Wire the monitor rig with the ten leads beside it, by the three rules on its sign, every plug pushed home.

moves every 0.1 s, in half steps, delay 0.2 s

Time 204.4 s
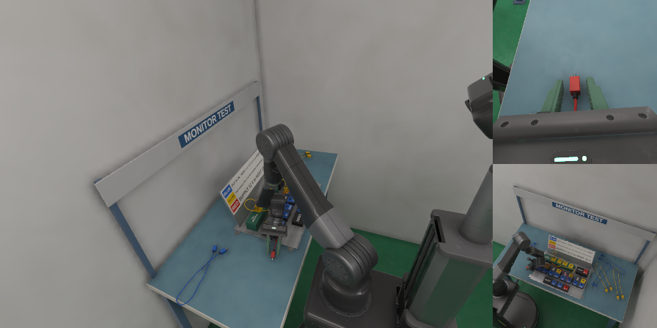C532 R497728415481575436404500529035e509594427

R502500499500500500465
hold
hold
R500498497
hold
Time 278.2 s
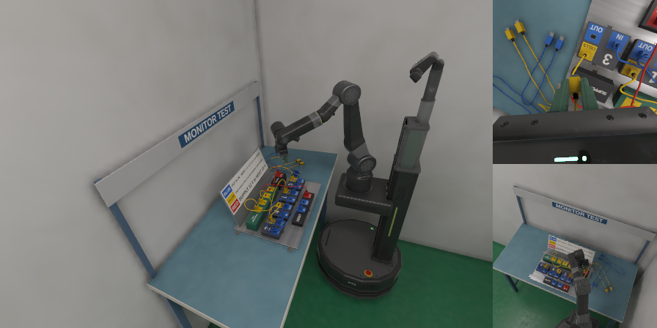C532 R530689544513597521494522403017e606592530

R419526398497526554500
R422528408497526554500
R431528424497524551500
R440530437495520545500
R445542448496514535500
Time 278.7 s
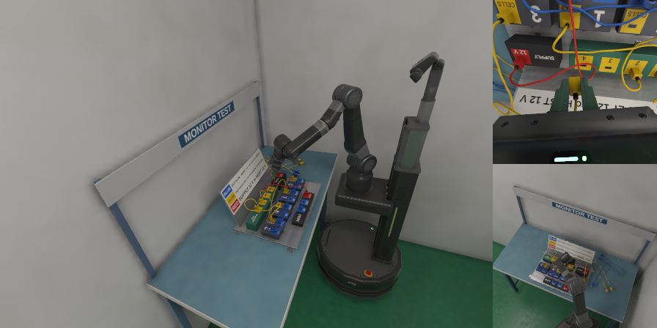C532 R509695517473594521465511407017e604593521

R450556457496510522500
R463562472
R480556490
R496538501
R501520502
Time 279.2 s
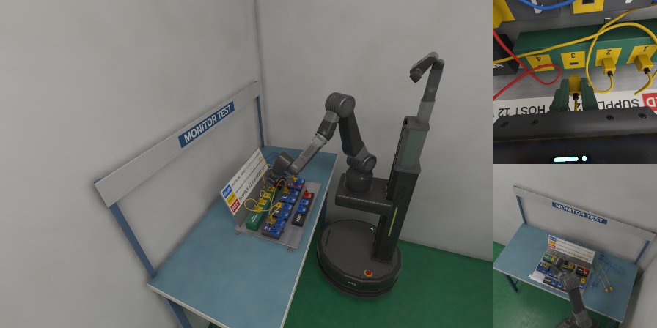C532 R498706506456587523454500411017e593599512

R501504502501500502500
R501500502
hold
hold
hold
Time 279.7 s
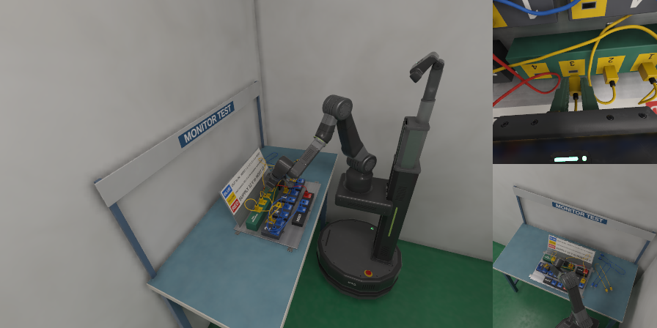C532 R497711506455587523454500411017e590601511

hold
R502498503
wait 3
R501502502
R501506502
R502508503
R502510503
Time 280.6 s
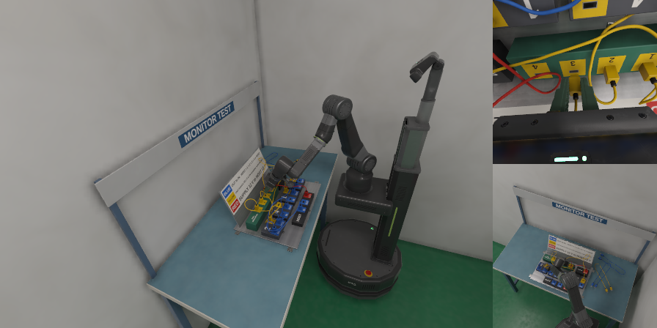C532 R497711506455587523454500411017e590601511

R501512502
R503514500
R501512502
hold
hold
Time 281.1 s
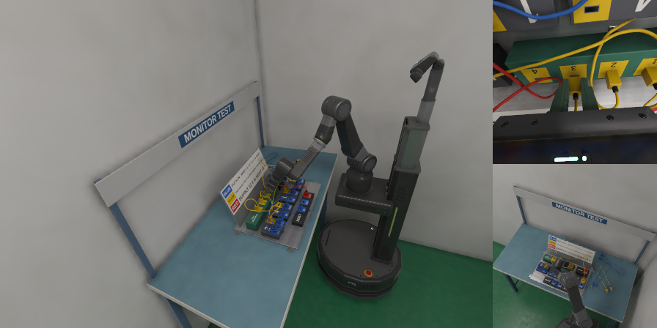C532 R497714506455586523454500411017e588602511

R501514502
R500520503
R500524503
R500528503
hold
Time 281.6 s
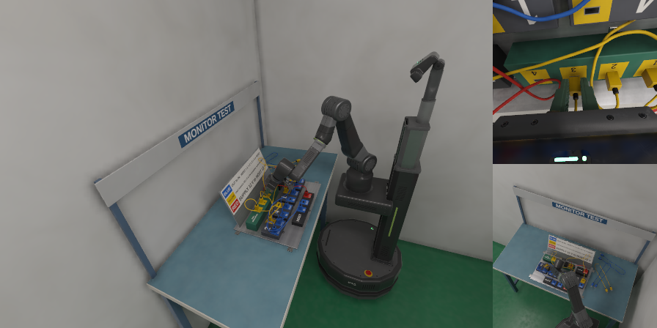C532 R497714506454586523454500411017e588602510

hold
R500514503
R500508503
R500502503
R501498502499500498515
hold
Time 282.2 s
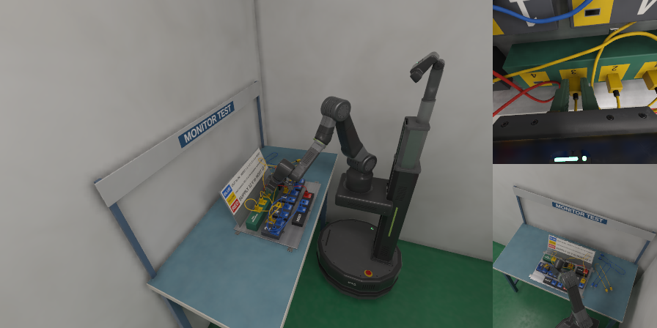C532 R497715506455586523454500411017e587603510

hold
hold
hold
R501498502
hold
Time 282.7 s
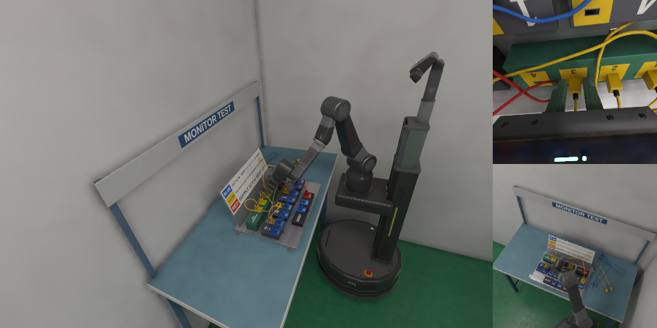C532 R497715506455586523454500411032e588602510

hold
R507488500
R515476497499500498503
R526458496495500494500
R539444499491502484500
R551442513483504473500
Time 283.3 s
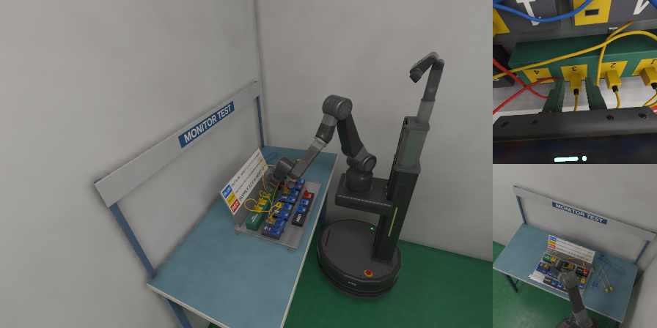C532 R499712506456587522454500411032e590601511

R558450530475506461500
R568456557471506452500
R578460582469504451500
R580468598472504458500
R577476607477504465500
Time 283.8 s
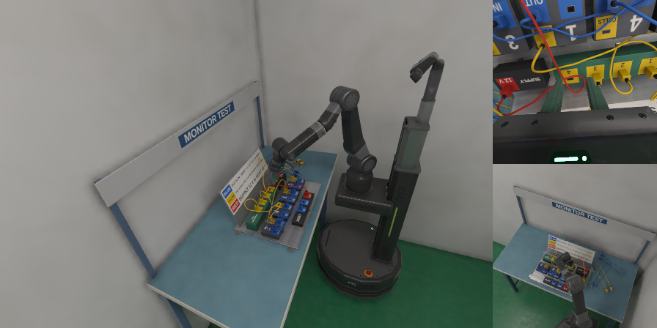C532 R513699514486599505450497413035e600595520

R573482612483504470500
R568486616487502475500
R567490617489502481500
R565494618491502484500
R565496621496502488500
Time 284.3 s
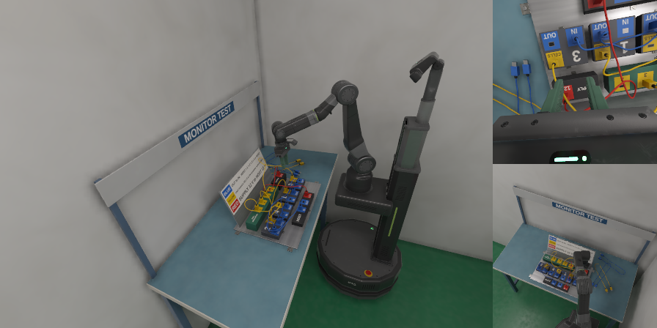C532 R530693539511599488448496415035e605592533

R560498617499502491500
R551498599
R539500578
R529500558
R522500541
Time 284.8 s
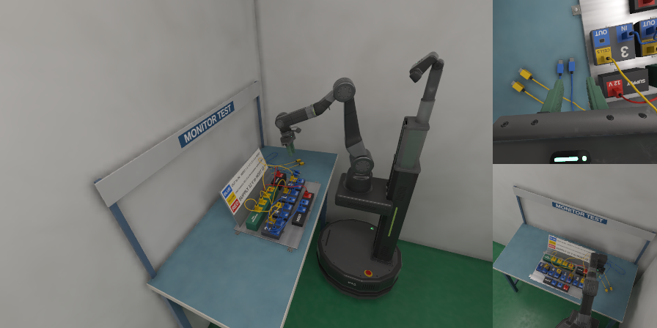C532 R546692570519596482446495416035e607591543

R514500527
R510500517
hold
hold
hold
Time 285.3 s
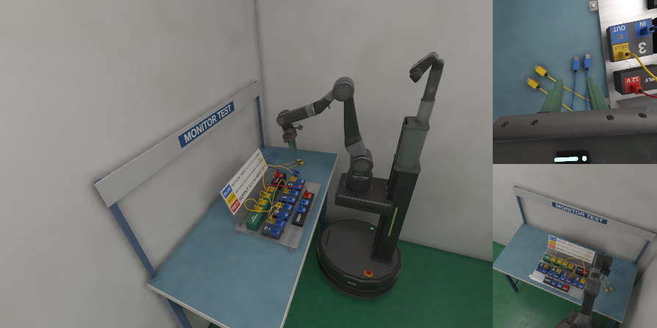C532 R550692579520597483446496416035e608592546

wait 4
R502496499
R502486499e500486500
R502470499e500470500
R502456499e500458500
R502448499e503456498
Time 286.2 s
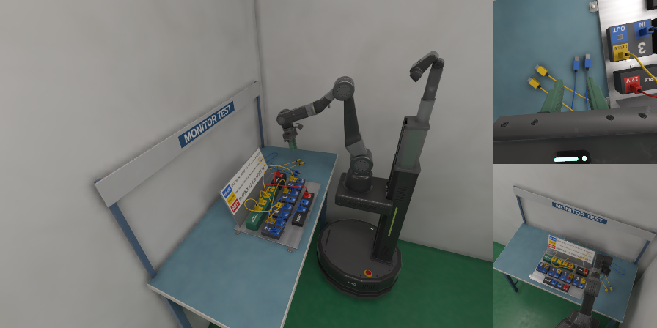C532 R550690579520597483446496416035e608591546

R502448499e503456498
R502452499e502458499
R502456499e500458500
R502458499e498458501
R502458499e498458501
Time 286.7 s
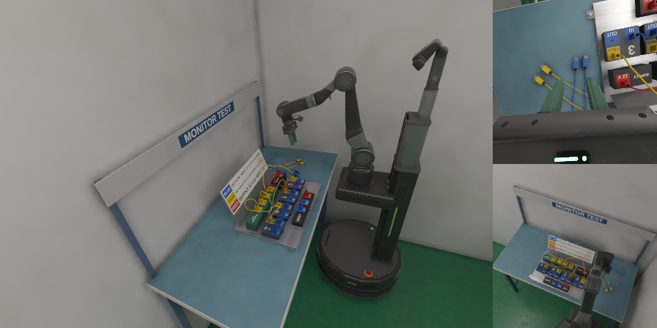C532 R550677579520597483446496416035e609579545

R502458499e498458501
R502456499e498458501
R502458499e498458501
R500466500e497460502
R502480499e492468503
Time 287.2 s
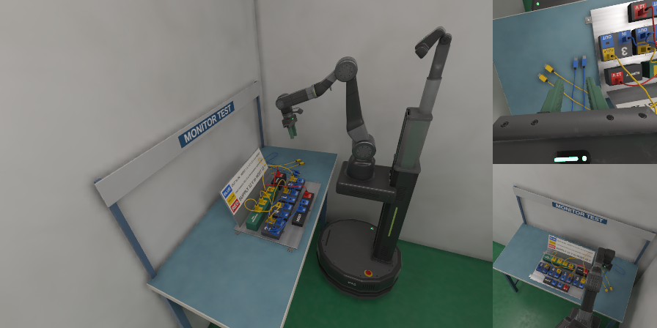C532 R550666579520597483446496416035e609568545

R503492500
hold
hold
hold
hold
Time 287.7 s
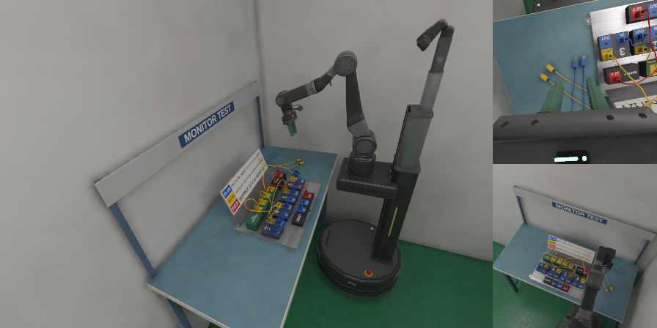C532 R550662579520597483446496416035e608561546

B500503500
B500510500
B500522500
B500535501
B500546501
B500555501
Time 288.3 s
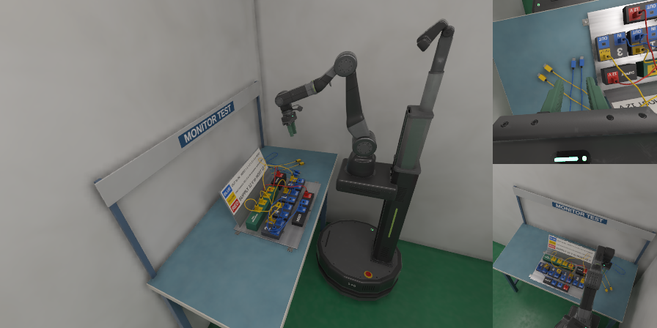C532 R549662577520597483446496416035e606561542

B500561501
B500564501
B500565501
B500564501
B500561501
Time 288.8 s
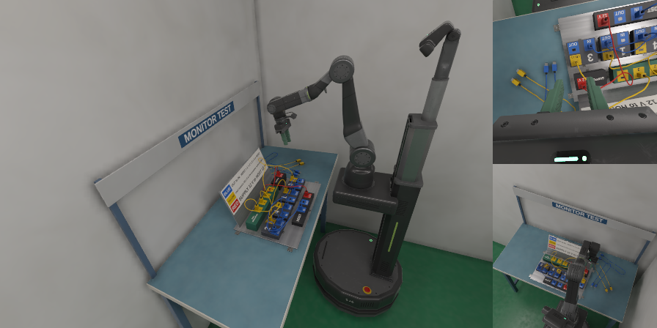C532 R537662552520597483446496416035e593561516

B500554501
B500546501
B500535501
B500523501
B500511500
